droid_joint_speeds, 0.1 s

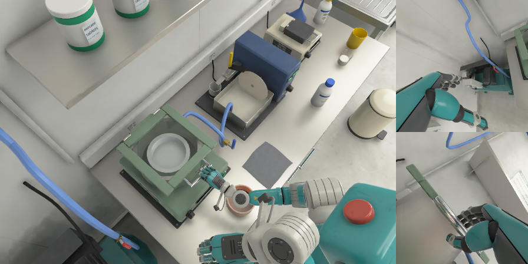R joints -15 15 3 97 -87 -41 105, 318 -318 238, 62 -53 -58, 44 -38 82, 26, tips 10 13 82, 14 49 83, 3 49 83, -8 49 80, -19 51 72. L joints 133 -1 -64 61 81 -115 61, 299 -36 662, 0 0 -100, -100 0 0, 63, tips 10 8 81, 14 -69 82, 3 -70 83, -8 -70 80, -19 -69 68. Torso joints 612. Camera 347 14 1209, -3 -46 -89, -100 5 0

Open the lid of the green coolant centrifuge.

[0.00, 0.00, 0.00, 0.00, 0.00, 0.00, 0.00, 0.71, -0.002, 0.058, -0.001, 0.000, -0.051, -0.002, 0.000, -0.052, 0.000, 0.000, -0.049, 0.000, 0.000, -0.066, 0.000, 0.00, 0.00, 0.00, 0.00, 0.00, 0.00, 0.00, 0.00, 0.000, 0.000, 0.000, 0.000, 0.000, 0.000, 0.000, 0.000, 0.000, 0.000, 0.000, 0.000, 0.000, 0.000, 0.000, 0.000]
